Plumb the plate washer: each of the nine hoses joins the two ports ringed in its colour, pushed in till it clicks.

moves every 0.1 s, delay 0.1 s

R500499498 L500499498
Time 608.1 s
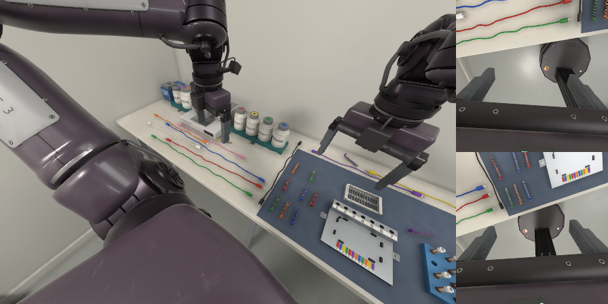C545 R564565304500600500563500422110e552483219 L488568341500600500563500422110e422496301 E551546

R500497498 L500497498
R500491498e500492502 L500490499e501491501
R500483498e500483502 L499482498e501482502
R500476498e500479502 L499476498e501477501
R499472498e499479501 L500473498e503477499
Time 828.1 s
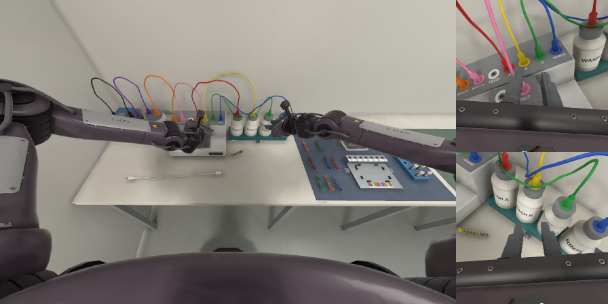C551 R546620386466562571577474559026e615552281 L471621388512544589589535470027e407539301 E500552

R488501480495493489500 L489500485497514512500e475505484
R488501480495493490500 L488500485496514512500e476504483
R488501480494493490500 L488500484495513512500e478505483
R489502480493493490500 L488501484494513512500e481506484
R490502481494493490500 L488503484494513513500e483508485
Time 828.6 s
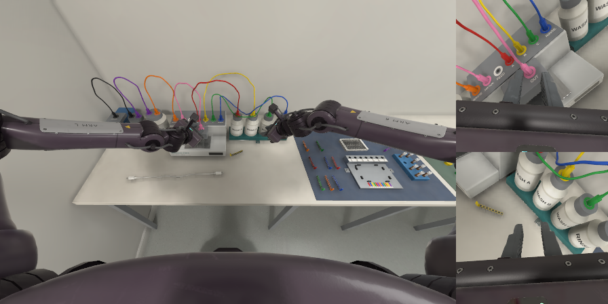C551 R540621376471575559562467572026e613547284 L465621380523555580568550446027e393540292 E500552

R490503481493493490500 L488504485494512513500e486509487
R489505480493494489500 L487505484493511513500e491505491
R490506480493494489500 L487507484492511513500e496498495
R491508480492494490500 L487507485492511513500
R491508480492495490500 L487509484492510513500
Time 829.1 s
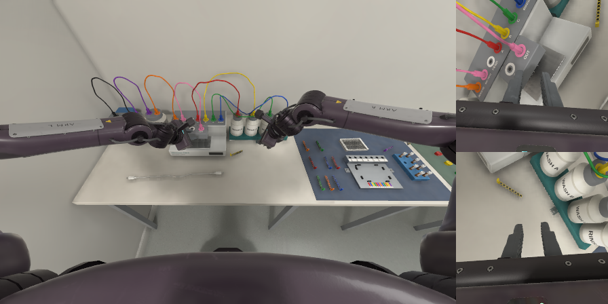C551 R535624366480587546545467583026e607543291 L458624372525571566540555427027e386542284 E500552

R491510479492495490500 L486510483491509513500
R491511480492495490500 L486512483490509513500
R491512480492495490500 L486512484490509514500
R491513479492496490500 L486513484490508514500e509500510
R491514479491496490500 L486513483490507514500
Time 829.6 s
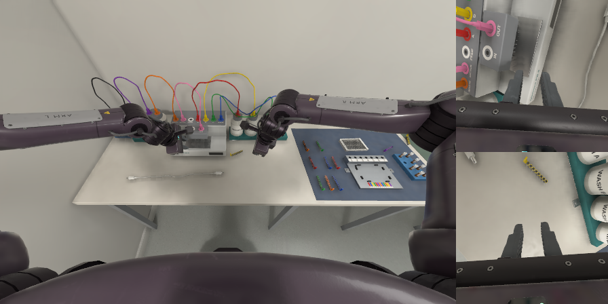C551 R530629356493594532532472590026e596540299 L451630365517585551515549414027e388537285 E500552

R491514480491496490500 L485514482490507514500
R491514480491497490500 L485514483489507514500
R492514479491497490500e467501513 L486514483489506513500e515502515
R492513479491497491500e464497512 L486513484489505514500e516506515
R492512481491497491500e461495510 L486513484488504514500e520506518
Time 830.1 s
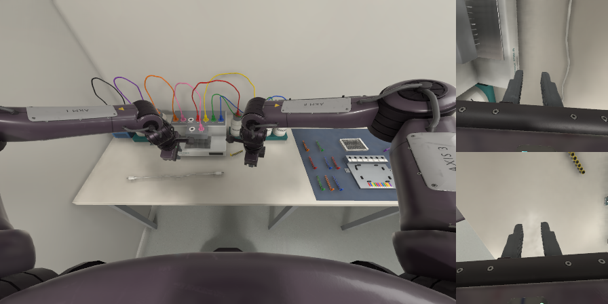C551 R525638344511598514521484597026e580541307 L442638355497596529491529405027e393537291 E500552

R493512483491498490500e458498509 L487512485488504514500
R496512485490498490500e456500507 L488512486489504514500
R498512487491498490500e457499504 L490511489490503515500
R500510490493499489500e455502502 L493510492493501515500
R501509493495500488500e454504499 L495509494496501514500
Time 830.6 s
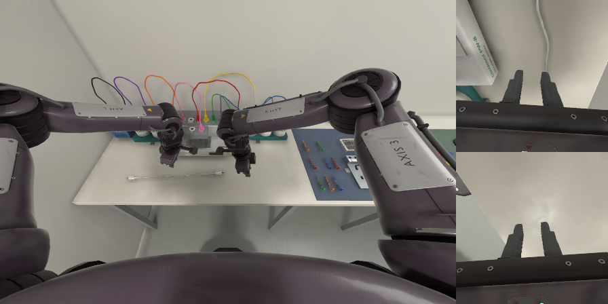C551 R522645336530595498515498599026e559539310 L435645348472595510480504402027e406539300 E500552

R502507496497500490500e463505498 L497506497499500511500e527504512
R502503498499500494500e476505498 L499503498501500507500e520501508
R502501499500500497500
L501499498500500501500
hold
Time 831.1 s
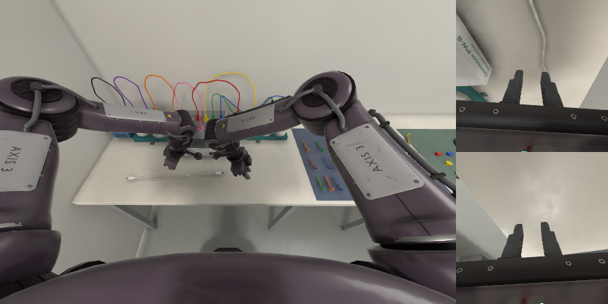C551 R522648335542590494515500599026e544540310 L434648347459591509479500402027e416540305 E500552

hold
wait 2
R502499498 L502499499
R503499498
hold
hold
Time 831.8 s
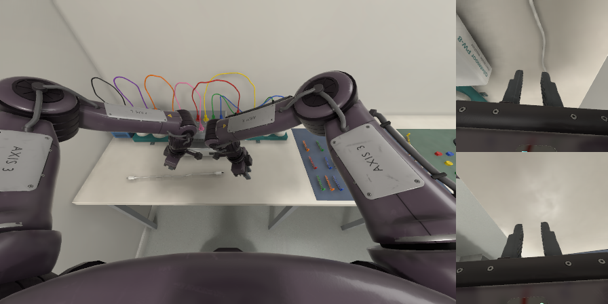C551 R522648335542590494515500599026e544540310 L434648348459591509479500402027e417540305 E500552

hold
B502503505
B507512519
B513523536
L495502501 B517532550
B519536555
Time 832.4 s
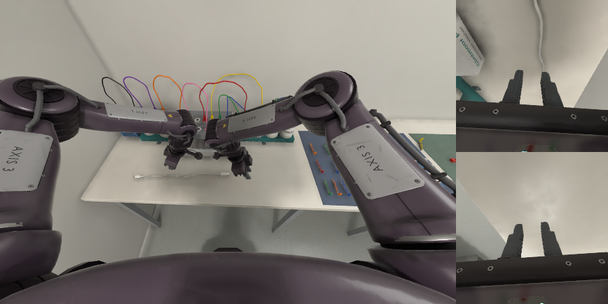C551 R521648336541591494515500599026e541540311 L433647348458590509479500402027e414540307 E500552

B517533550
R501499497500500500500 B513523536
R507498495 B506511517
hold
hold
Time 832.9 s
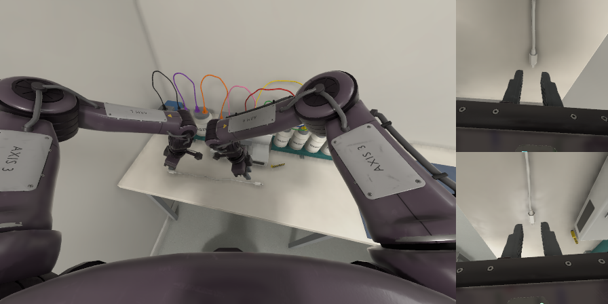C551 R524648334543590493515500599026e548540308 L436649347460591508479500402027e420540304 E500552

hold
hold
hold
hold
hold
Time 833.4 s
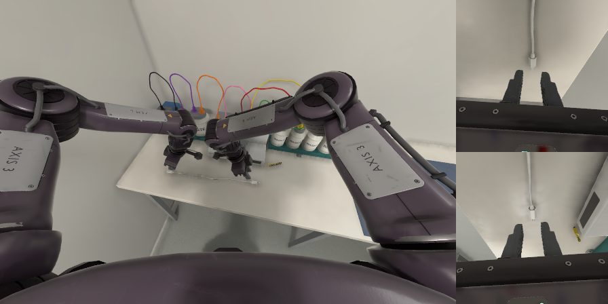C551 R522648335542591494515500599026e544540310 L434648348459591509479500402027e417540306 E500552

hold
hold
R504504498 L499503499500499500500
R507509498 L494510500500498500500
R512516498 L491517501500497500500
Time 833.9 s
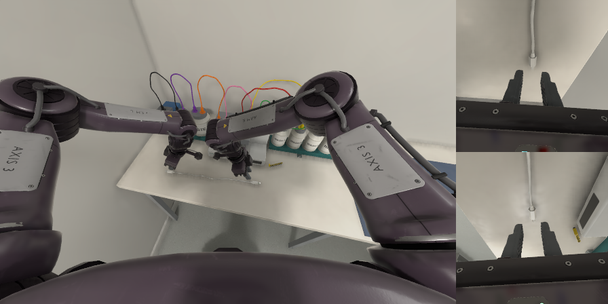C551 R523649335542591494515500599026e544540310 L434648348459591509479500402027e416541306 E500552

R516521497 L490521501500496500500
R518523496 L490522501500496501500
R516522497 L491521501501497500500
R511520497 L494518500
R506516498 L495516499e499518499
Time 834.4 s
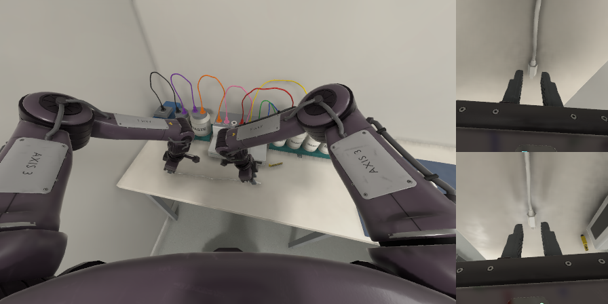C551 R530660334542590493515500599026e548547311 L429660349458591506486500401027e417548306 E500552

R503511498 L497511499e501516500
R502507499 L498507499e503510501
R502503499
hold
R502500499500499501482 L501500499500499501481
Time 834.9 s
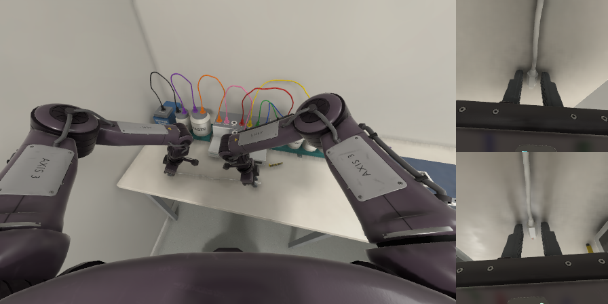C551 R532665334542590494515500599026e549551311 L427665349458591506486500401026e417553306 E500552

hold
R502500499500500500500 L501500499500500500500
hold
hold
hold
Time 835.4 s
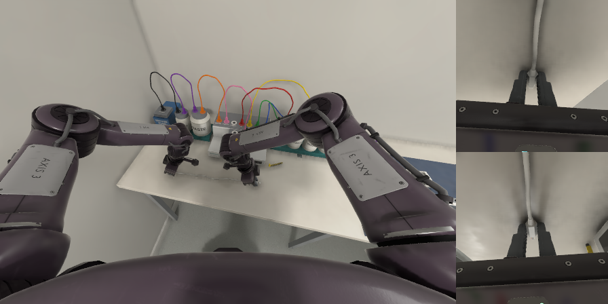C551 R533665334542591494514500599015e549550311 L427665349458591506487500401015e417553306 E500552

hold
hold
R500495499 L501494499
R499487499 L502487499
R497474499501501502500e509480501 L504474499500500497500
R496463498502501505500e515469499 L507462498500499494500
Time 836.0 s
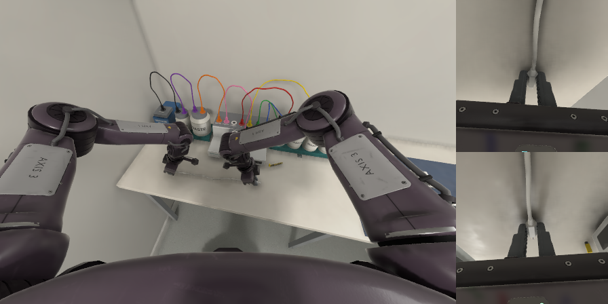C551 R532663334542591494514500599015e550549311 L427663349458591506487500401014e416552305 E500552

R495455499503502509500e528465497 L509453498501497491500
R495451500505503512500e536466494 L510450499502497488500
R497451503507504513500 L511451503503496486500
R500454505509505513500 L512454506505495485500
R504458507511506513500 L513458510507494485500
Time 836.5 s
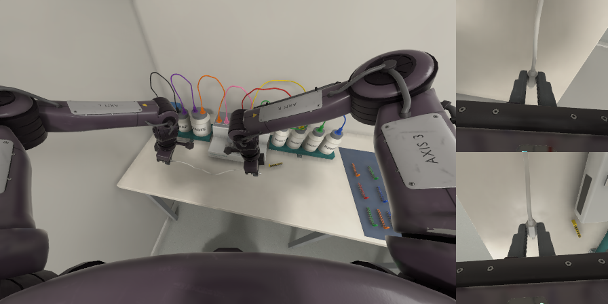C551 R529640335525597500519495598015e567530308 L431640350476597507492506401014e402539298 E500552

R507461509512506512500 L514461513509494484500
R509465510512507512500e541486477 L515465516509493485500
R510469511512508512500e538490476 L516468518508492485500
R509474513512508512500e535497478 L520473519508492485500
R507477515512508512500e531502480 L524477520508491485500
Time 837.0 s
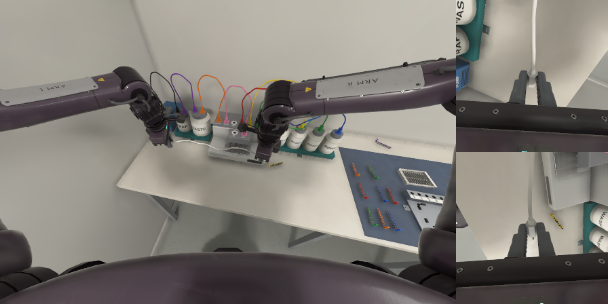C551 R533619341504598521534480592015e591520296 L439619358502598521508521403014e391534288 E500552

R505481516511509512500e527505482 L527481521508491485500
R504485516510510512500e523507485 L528484522508490486500
R503488516510510512500 L530488523507489486500
R503491516510511512500 L532492524507489486500
R502495516510511512500 L533495524506489486500
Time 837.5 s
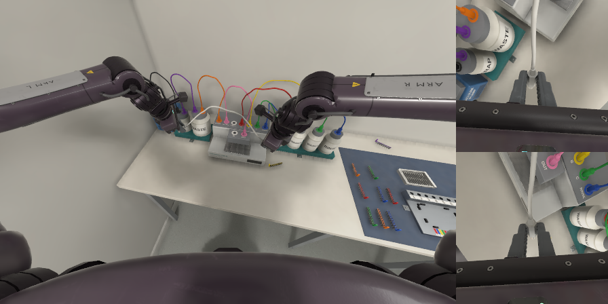C551 R535609350487590541555472579015e605523286 L453609371523590537533529410014e390537288 E500552

R501497516509511512500 L533496524506489486500e511510512
R500498515509512512500 L535498524506488486500e514511514
R499498515508512511500 L534499524505487486500e516512515
R497500514508512511500 L535501523504487486500e519513516
R496501513507513512500 L535503523504487487500
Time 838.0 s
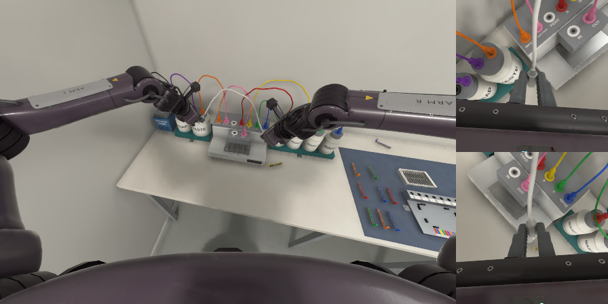C551 R535608359480578559577475559015e612530282 L472608384535578552559525423014e396542294 E500552

R494502512506513512500e498508506 L535506522503487487500
R493503511506513512500e495507509 L535509521503486487500
R491505509505513512500 L535511520502486488500
R489505508505514511500 L535513519501486488500
R486504506504514510500 L535511518501486489500
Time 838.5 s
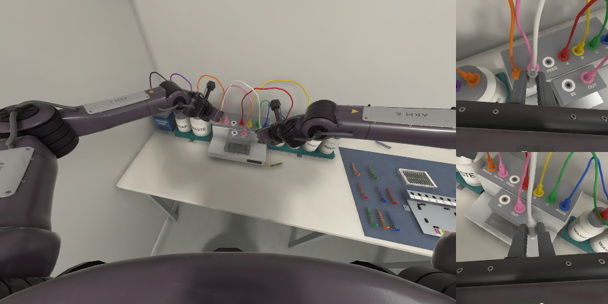C551 R532610366480566572593489536015e611535285 L491612397537566565581511443014e409551303 E500552

R484504504503513508500 L533510516501486492500
R486502502502510505500 L526506512501489495500
R489501500501507502500 L518503507501493498500
L508500502
R497499498
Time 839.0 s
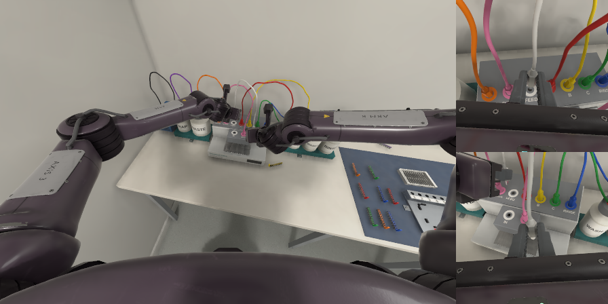C551 R525612369488560579599500515015e602539293 L507617406530561574592500462014e426559308 E500552

hold
hold
hold
hold
R498499499 L499499499
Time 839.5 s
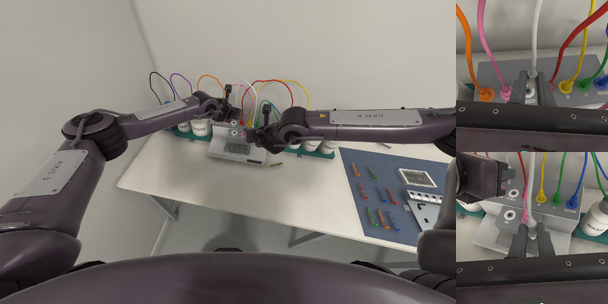C551 R525612369489560579599500514015e602539294 L507617406530560574593500462014e427560308 E500552

R497499499 L498499499
hold
R498499499 L498499499
hold
hold
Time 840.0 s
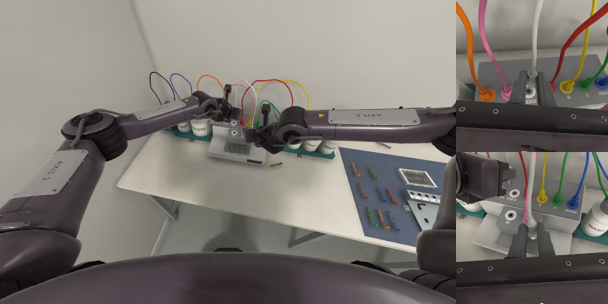C551 R524612369489560579599500514015e601539294 L507617406530560574593500462014e426560308 E500552

L499503499504499498500
L499509499508499496500e497508498
L498515498511500495500
L497516499513500495500
L497516498510500496500
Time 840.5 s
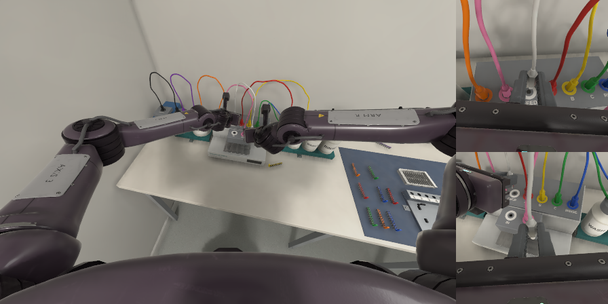C551 R524612369489560579599500514015e601539295 L507622406532549581593500463014e424563307 E500552

L499511498505500497500
L499509498502500499500
L500509498
L500508499499500500500
L499507498
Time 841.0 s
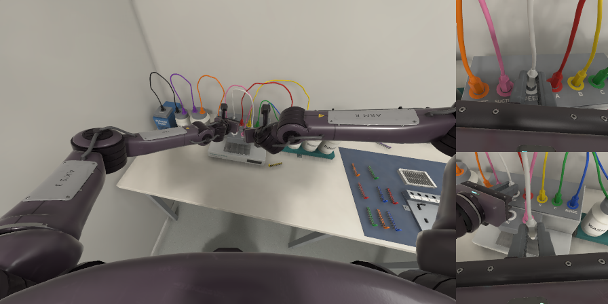C551 R524612369489560579599500514015e601539295 L506628406534542584593500463014e424569306 E500552

hold
hold
hold
hold
L499508498498500502500
L499512498
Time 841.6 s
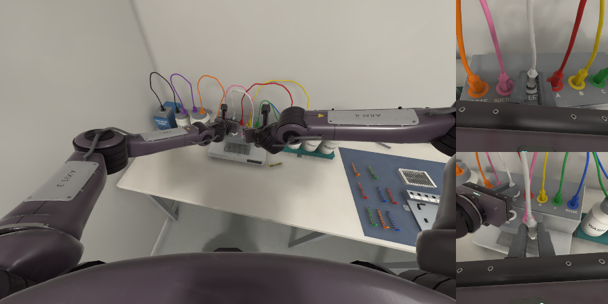C551 R524612369489560579599500514015e601539295 L507629407534542584593499463014e424569306 E500552

L499515498497500501500
L499518497496500502500
L499521497
L499522497495501502500
L499521497495501502500
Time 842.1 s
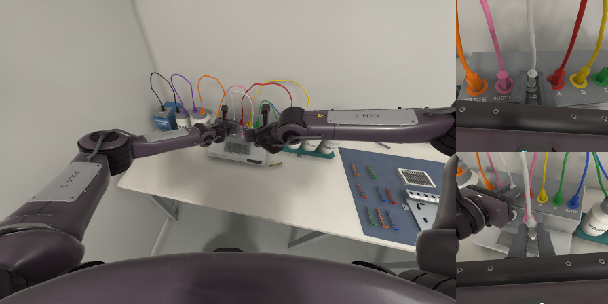C551 R524612370489560579599500514015e601539296 L507630408533542584593500464014e426571307 E500552

hold
hold
hold
L499515497496500502500e504500501
L499509497498500502500e502498501
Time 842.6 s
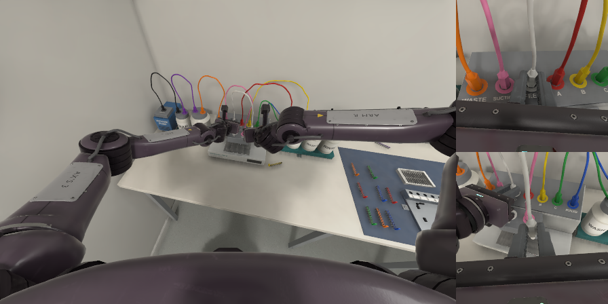C551 R524612370489560579599500514015e601540297 L507630408533542584593499463014e427571308 E500552

L499503498499501501500e500498501
L500498498500501500500
L500496498
hold
hold
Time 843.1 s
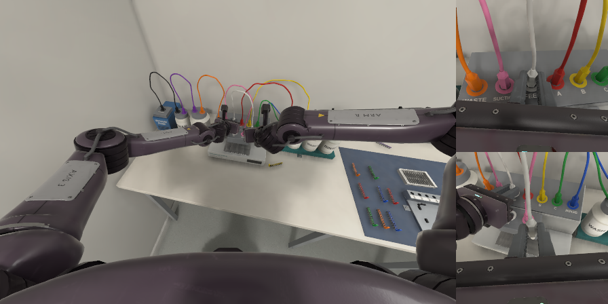C551 R524612369489561579599500514015e601539294 L507630406534543584593500463014e425569306 E500552

L500496498501500500512
hold
hold
hold
L497500496
L495498492
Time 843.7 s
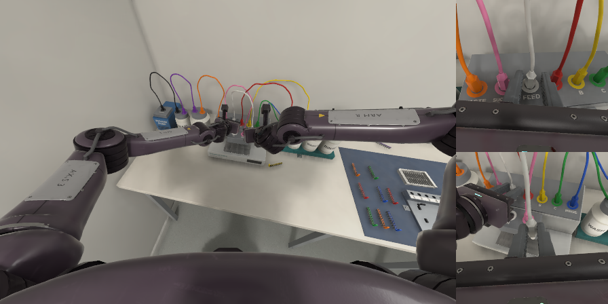C551 R524612369489560579599500514015e601539295 L507629406534542584593500463026e425569306 E500552

L493493485
L490488478
R498499500 L483486473
R495500503 L475487471e469489490
R487503511e484501512 L469489473e467488487
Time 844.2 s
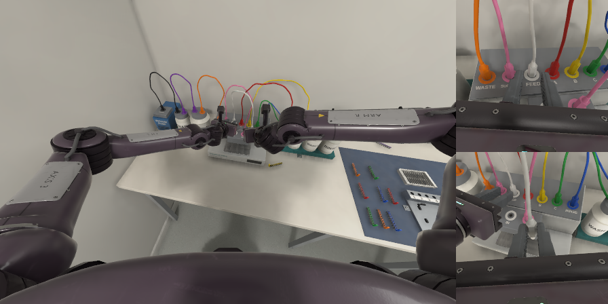C551 R524612369489560579599500514015e601539295 L502625397533542584593500463026e414566303 E500552

R478507522e473503519 L465491477e466490483
R472509529e466507522 L463493479e468492481
R469510532e463510521 L464493481e470491480
R474508527501500500500e467510518 L471494483
R482505519e476508511 L481495487
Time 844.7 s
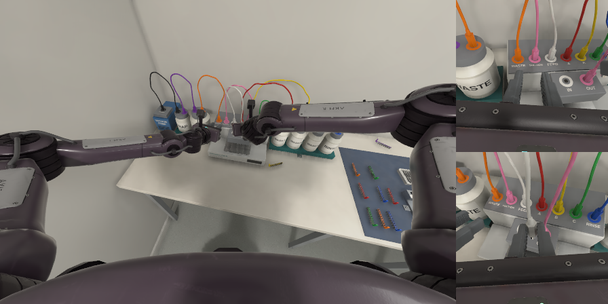C551 R512616382489561579599500514015e587541304 L484620385534542584593500463026e396560293 E500552

R491502510e486506506 L491496492
Re494503503
R501499499 L501499499
hold
hold
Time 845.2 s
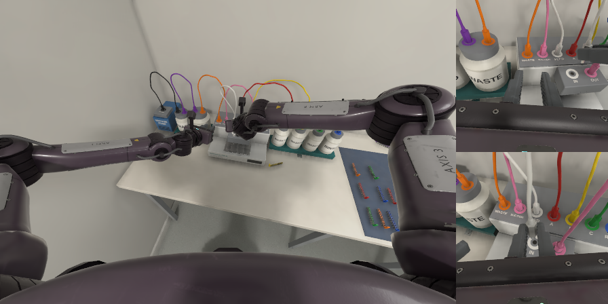C551 R507618388489560579599500514015e581543307 L478619382534542584593500463026e391558289 E500552

hold
hold
R501499498
hold
hold
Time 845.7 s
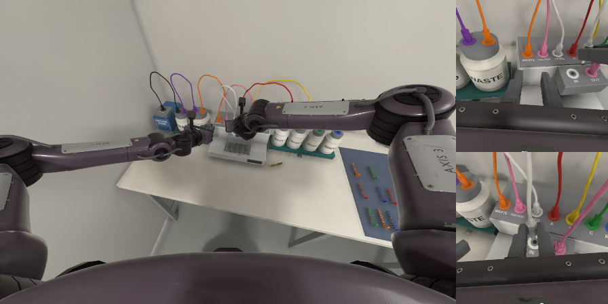C551 R507618388489560579599500514015e581543307 L478619382534542584593500463026e391558289 E500552

hold
R500504500503500501500
R500510500507500501500
R501516500512500501500
R501518501514500502500
R502517500510500502500e489505503
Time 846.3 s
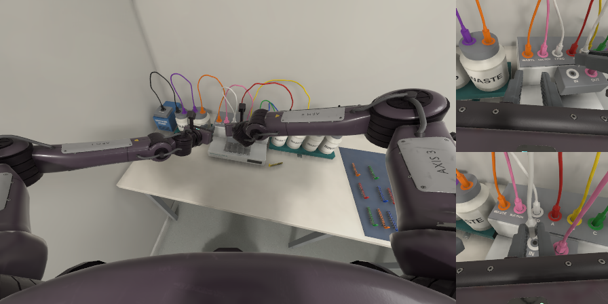C551 R507622388488552585599500514015e581546307 L478619382534542584593500463026e391558289 E500552

R502513499506500501500e490504504
R500509499e492505503
R501510498500500500500
R500507499
R500508499498499500500
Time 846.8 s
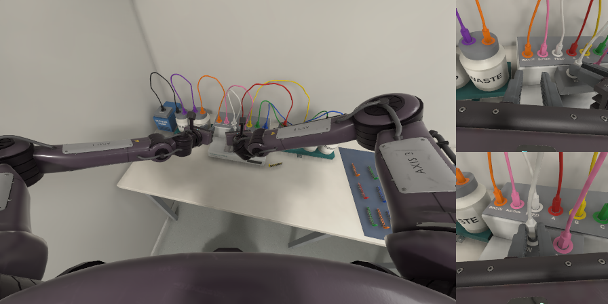C551 R507629389488542590599500513015e577549308 L478619382534542584593500463026e391559289 E500552

hold
hold
hold
hold
hold
R501510499498500499500
